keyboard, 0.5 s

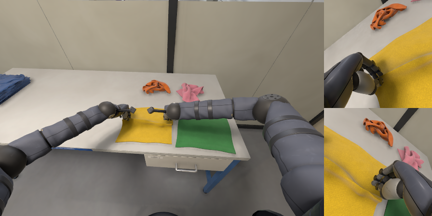R 25 580 486, -8 100 5, 3 -5 100, 0, tips 16 54 119, 24 54 125, 4 52 124, -12 51 122, -28 53 110. L -197 580 493, 8 100 4, -3 5 -100, 1, tips 16 -43 122, 21 -58 125, 4 -58 125, -12 -53 122, -27 -54 109. Base. Head -10 45. Camera 1427, 0 71 71, 100 0 0

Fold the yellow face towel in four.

R> r5 i1 thumb -4 -26 12 index 2 14 8 middle -1 7 4 L> r5 x1
